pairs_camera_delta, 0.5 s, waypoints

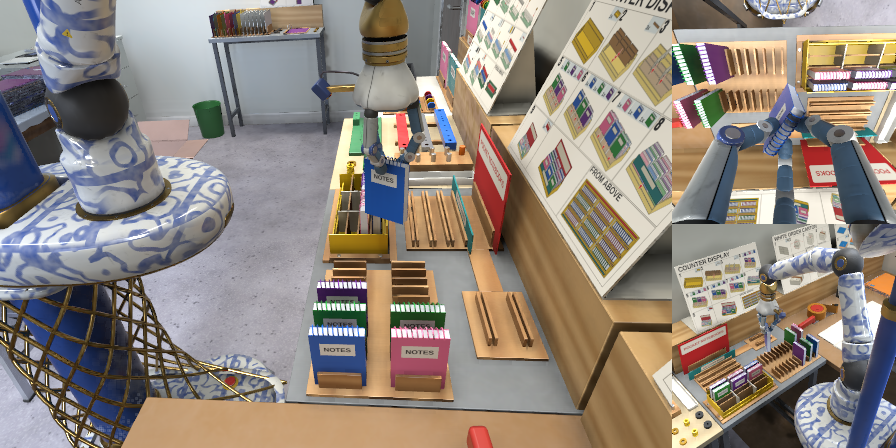R 78 -97 644, 8 82 57, 59 -50 64, 20, tips 0 -14 148, 16 11 147, -16 11 148. Base. Camera 507, -6 -83 -55

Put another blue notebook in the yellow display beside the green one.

position x=-28 y=-79 z=+124 rotation rx=+3.4 ry=+27.6 rz=+17.5 grip=-15 thumb thumb_x=+0 thumb_y=+16 thumb_z=-8 index index_x=-5 index_y=-11 index_z=-4 middle middle_x=+5 middle_y=-11 middle_z=-4 | base forward=+0 left=+0 turn_left=+0.0
